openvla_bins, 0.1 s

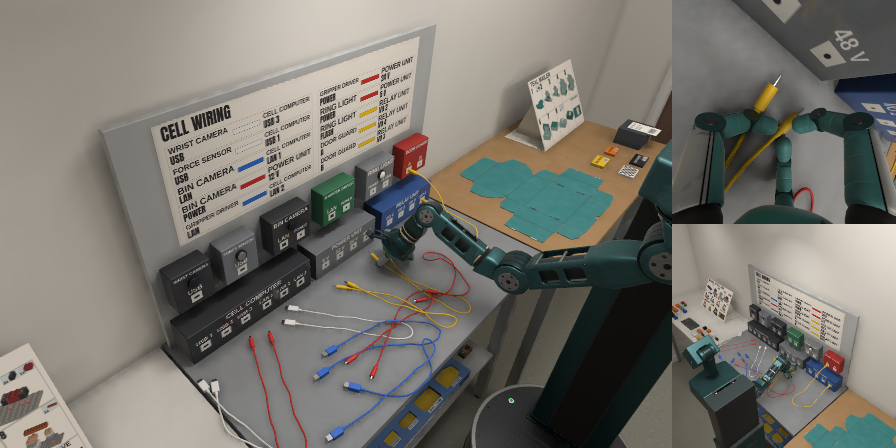R 159 97 1467, -20 34 92, 68 -63 39, 20, tips 0 -17 135, 16 9 136, -17 10 136. Base. Camera 976, 1 -79 -61

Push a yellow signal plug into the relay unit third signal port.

128 128 128 128 128 128 24 128 130 128 126 127 128 130 127 128 128 128 128
